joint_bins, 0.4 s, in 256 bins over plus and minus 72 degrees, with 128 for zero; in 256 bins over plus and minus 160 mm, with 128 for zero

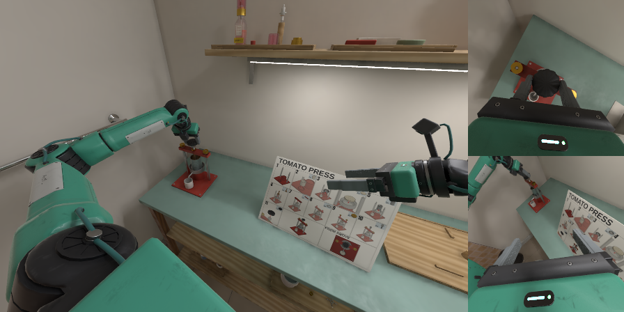R joints 57 24 -30 119 -96 87 12, 510 -15 385, 13 81 -58, 91 -33 -25, 110. L joints 55 82 -46 99 -110 80 42, 578 612 253, 39 19 -90, 45 -89 0, 56. Torso joints 629. Base. Camera 128 52 656, 67 45 -58, 56 -83 0

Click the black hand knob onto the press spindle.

128 128 128 128 128 128 128 255 128 128 128 128 128 128 128 165 128 128 128 128
